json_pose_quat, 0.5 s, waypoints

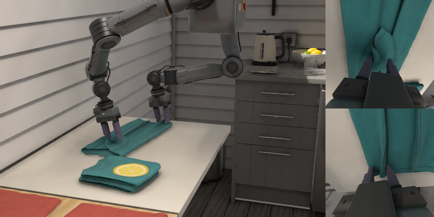R 288 -184 32, -19 3 -98, 97 -15 -19, 36. L 405 135 42, -25 4 -97, -96 15 25, 43. Base. Camera -336 1748 647, 30 -92 -26, -95 -31 -1
{"right": {"position": [0.288, -0.184, 0.032], "rotation": [0.070, -0.757, -0.647, 0.062], "gripper": 0.036}, "left": {"position": [0.405, 0.135, 0.042], "rotation": [0.082, 0.645, -0.754, -0.095], "gripper": 0.043}, "base": [0.000, 0.000, 0.000]}

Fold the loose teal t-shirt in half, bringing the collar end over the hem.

{"right": {"position": [0.287, -0.182, 0.033], "rotation": [0.033, -0.759, -0.649, 0.030]}, "left": {"position": [0.402, 0.136, 0.044], "rotation": [0.060, 0.648, -0.757, -0.065], "gripper": 0.056}}
